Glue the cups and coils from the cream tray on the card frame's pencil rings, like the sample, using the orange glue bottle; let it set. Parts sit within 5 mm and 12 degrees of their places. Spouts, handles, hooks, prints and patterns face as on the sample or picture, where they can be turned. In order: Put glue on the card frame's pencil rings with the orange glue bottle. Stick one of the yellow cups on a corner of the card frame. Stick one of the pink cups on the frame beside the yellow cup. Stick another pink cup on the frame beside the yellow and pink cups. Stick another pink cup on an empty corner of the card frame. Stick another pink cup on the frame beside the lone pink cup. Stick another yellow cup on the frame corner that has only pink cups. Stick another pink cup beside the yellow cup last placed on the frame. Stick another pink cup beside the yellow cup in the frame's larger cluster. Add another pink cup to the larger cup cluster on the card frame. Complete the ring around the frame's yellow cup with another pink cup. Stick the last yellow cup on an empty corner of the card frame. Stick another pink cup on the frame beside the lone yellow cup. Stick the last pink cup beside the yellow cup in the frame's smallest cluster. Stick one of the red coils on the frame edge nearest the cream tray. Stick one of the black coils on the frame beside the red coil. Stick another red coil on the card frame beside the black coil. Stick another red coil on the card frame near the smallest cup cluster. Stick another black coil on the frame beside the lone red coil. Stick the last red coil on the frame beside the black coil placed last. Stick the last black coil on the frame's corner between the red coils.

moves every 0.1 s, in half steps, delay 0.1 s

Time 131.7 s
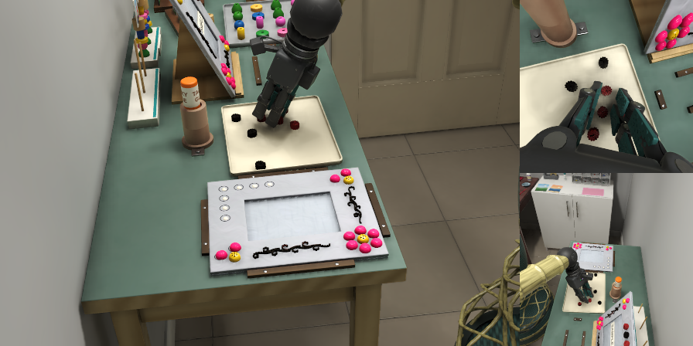C536 R491665531462591519544500590026e563580624

hold
hold
R500502500
hold
R500502500500500500496
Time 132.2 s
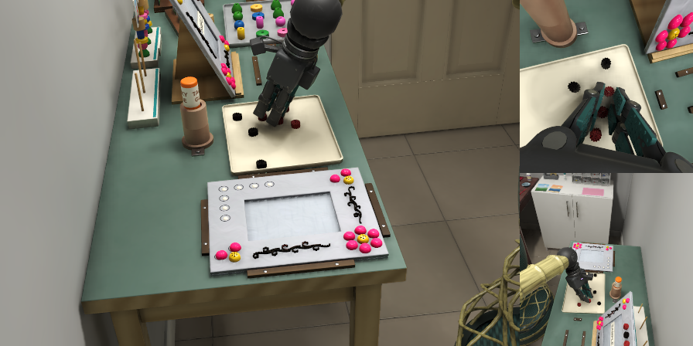C536 R491666531462591519544500590018e563580624

hold
hold
R500490500
R501476498
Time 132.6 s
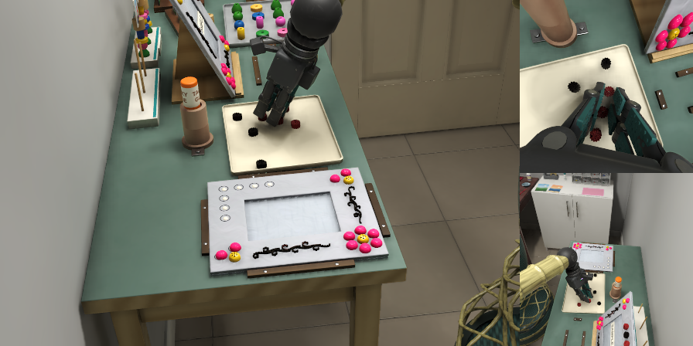C536 R491665531462591519544500590017e563580624

R499456491
R497444478e501476485
R496448448e480472464
R494460422500498500500e462470441
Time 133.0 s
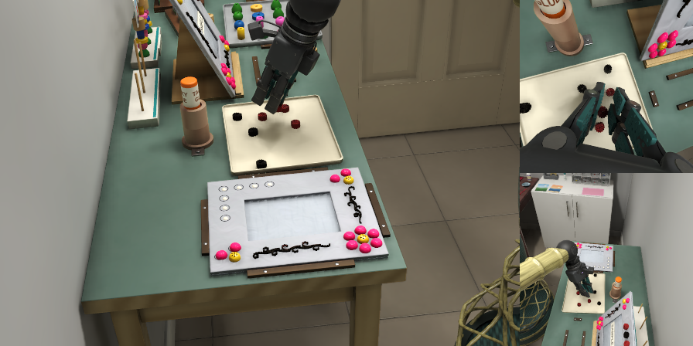C536 R490655525462591518544500590017e563575620

R491474405e451470425
R491486398500496500500e446476419
R489496398e445482417
R491500398e446488415
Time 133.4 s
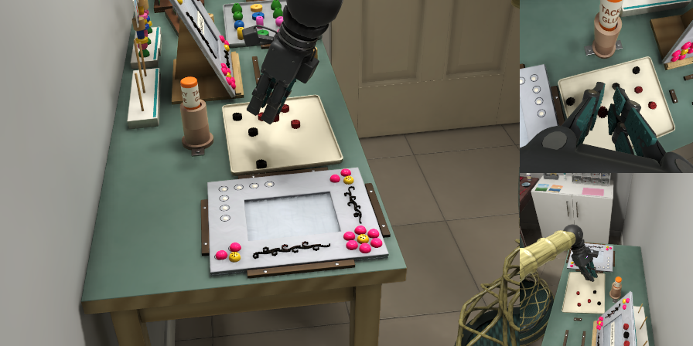C536 R489651504462591518543500590017e551569603

R491506398500498500500
R491512405500496500500
R493520418
R493526437
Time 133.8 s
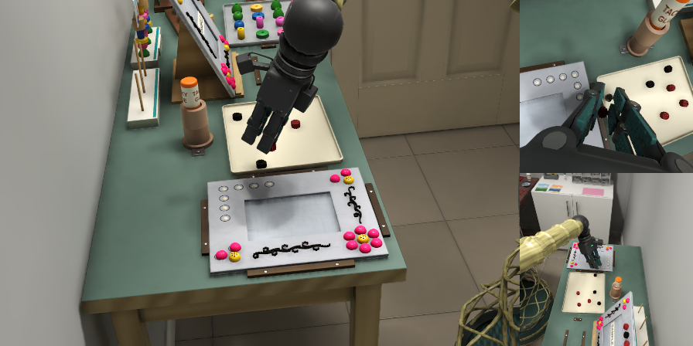C536 R487654484462591518541499591017e541568585

R496528461499498502500
R499526483
R502516494498498499500
R501504498498498499500
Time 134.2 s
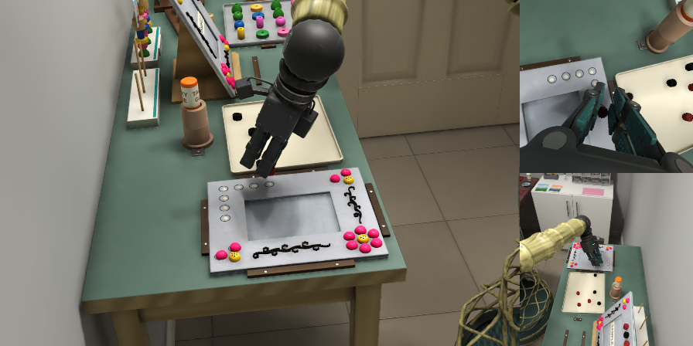C536 R486659478461591517540500592017e538570579

R500500500
hold
hold
R497508501
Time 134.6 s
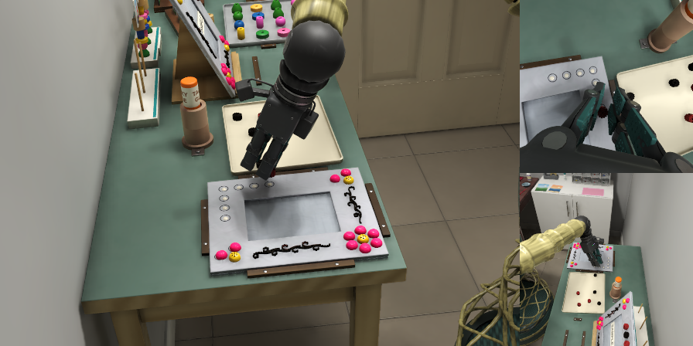C536 R486659478461591517540500592017e538570580

R497516501
R497520501
R500518500
R500514500
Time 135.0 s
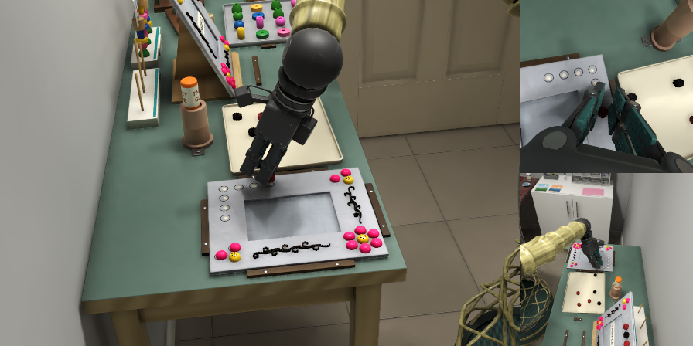C536 R486663479461591517540500592017e536572579

R500510500
hold
R501502498500500500510
R501500498500500500505
